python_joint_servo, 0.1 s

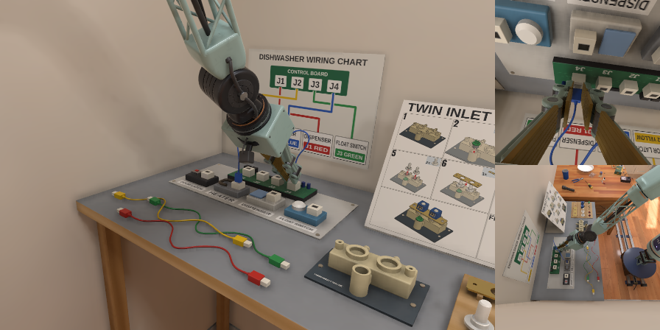R joints -8 53 92 31 -12 -24, 1111 114 69, 71 -1 -71, 2 100 0, 15. Torso joints 151. Base. Camera 379 -294 379, 76 56 -33, 60 -80 3
arm.servo_j([-0.139, 0.931, 1.611, 0.549, -0.211, -0.425])
arm.gripper.move(0.015)
torso.move(0.151)
base.move(0.000, 0.000, 0.000)

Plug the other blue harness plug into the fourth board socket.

arm.servo_j([-0.138, 0.945, 1.610, 0.505, -0.219, -0.383])
arm.gripper.move(0.000)
